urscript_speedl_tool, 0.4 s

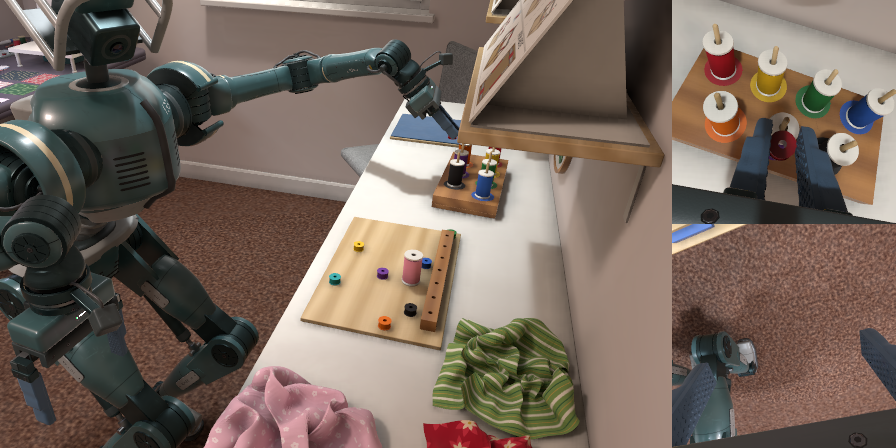R -296 511 491, 0 100 0, -37 0 -93, 110. L 273 436 1176, 69 71 -15, -21 0 -98, 19. Base. Camera 571, 1 50 86, 100 -3 0

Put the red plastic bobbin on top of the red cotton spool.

speedl(in_tool([0.000, 0.000, 0.000, 0.00, 0.00, 0.00]), a=5) # right
rq_move(0) # right
speedl(in_tool([0.110, -0.161, 0.097, 0.00, 0.00, 0.00]), a=5) # left
rq_move(224) # left
set_base([0.000, 0.000, 0.000])
